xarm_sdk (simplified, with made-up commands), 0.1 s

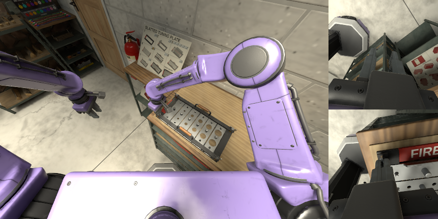R 455 35 60, 0 0 -100, 79 -62 1, 3. L 409 354 130, -1 0 -100, 100 -4 -1, 28. Base. Head 0 58. Camera 120 0 628, 53 0 -85, 0 -100 0
right.set_servo_cartesian([454.5, 34.8, 60.0, 179.7, 0.1, 52.0])
right.set_gripper_position(30)
left.set_servo_cartesian([409.3, 353.8, 129.8, -179.7, 0.0, 87.8])
left.set_gripper_position(256)
base.move(0.0, 0.0, 0.0)
head.move(-0.1, 58.0)

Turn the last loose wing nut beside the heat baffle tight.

right.set_servo_cartesian([453.8, 34.9, 59.9, 179.8, 0.1, 50.4])
right.set_gripper_position(0)
left.set_servo_cartesian([409.1, 353.7, 130.0, -179.7, 0.1, 87.8])
base.move(-0.1, 0.0, 0.0)
